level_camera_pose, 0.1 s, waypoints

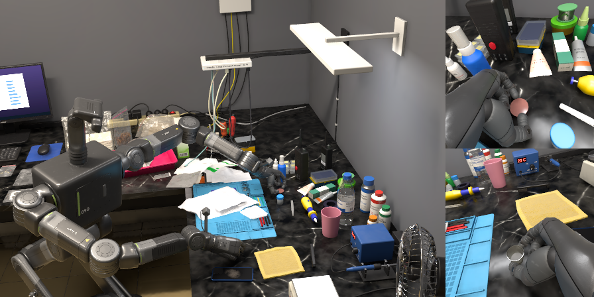R -11 1171 1556, 23 71 67, 94 0 -33, 10, tips 15 29 123, 16 66 125, 7 43 68, -10 40 61, -21 39 55. L 193 1174 1941, 33 91 -26, -63 0 -77, 16, tips 17 -26 106, 17 -69 107, 6 -44 64, -10 -41 57, -21 -41 52. Camera 1939, -2 44 90, 100 5 0
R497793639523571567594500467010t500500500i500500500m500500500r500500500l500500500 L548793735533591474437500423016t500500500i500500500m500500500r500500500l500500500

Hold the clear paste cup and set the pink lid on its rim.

R497793639523571567594500467000t501508498i501491498m500500498r500500498l500500498 L548790735532591474437500423001t500497499i500503499m500500503r500499501
